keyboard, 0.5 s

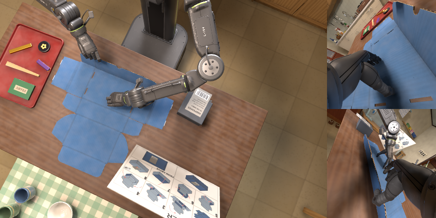R -292 964 365, 7 98 -18, 48 -20 -86, 32, tips 13 9 91, 13 70 93, 5 37 63, -8 34 55, -18 33 50. L -194 1034 179, -3 100 -1, 99 3 -11, 81, tips 14 7 103, 18 -89 104, 4 -89 105, -11 -90 102, -24 -88 86. Base. Camera 1047, 1 99 13, 100 -1 0

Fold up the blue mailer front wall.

R> a58 f49 w51 k6 l4 z6 thumb 0 -1 3 index 0 1 2 L> x1 middle -1 -1 0
